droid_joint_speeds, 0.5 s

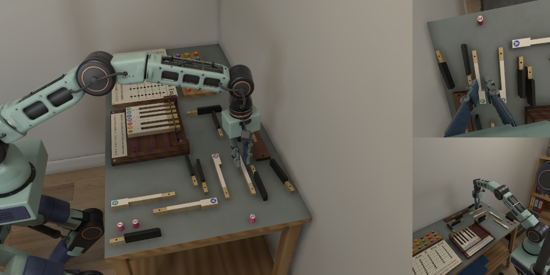R joints 0 58 -15 45 13 74 72, 718 -64 83, 7 -1 -100, -99 -13 -7, 18. Torso joints 222. Base. Camera 458 -790 839, 15 74 -66, 98 -21 -1

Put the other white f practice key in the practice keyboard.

[0.09, 0.22, -0.02, -0.31, 0.06, 0.08, 0.19, 0.87, 0.000, 0.000, 0.000, 0.000]
